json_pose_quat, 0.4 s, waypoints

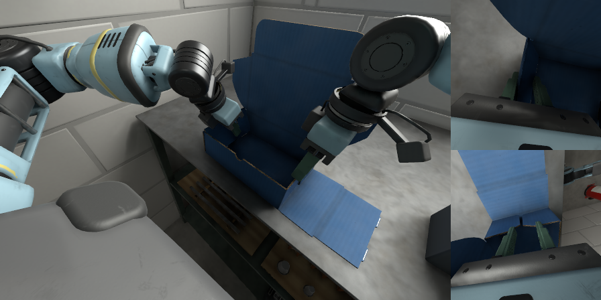R 484 59 76, -6 16 -99, -99 13 8, 41. L 531 272 47, 50 -7 -86, -15 -99 -1, 31. Base. Head 37 44. Camera 211 49 341, 57 43 -70, 61 -80 0
{"right": {"position": [0.484, 0.059, 0.076], "rotation": [0.030, -0.656, 0.750, 0.079], "gripper": 0.041}, "left": {"position": [0.531, 0.272, 0.047], "rotation": [0.017, 0.962, -0.076, 0.261], "gripper": 0.031}, "base": [0.000, 0.000, 0.000], "head": [0.651, 0.774]}

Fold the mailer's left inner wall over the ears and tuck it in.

{"right": {"position": [0.484, 0.059, 0.069], "rotation": [0.025, -0.657, 0.750, 0.078], "gripper": 0.042}, "left": {"position": [0.537, 0.279, 0.031], "rotation": [0.019, 0.963, -0.075, 0.256], "gripper": 0.000}}
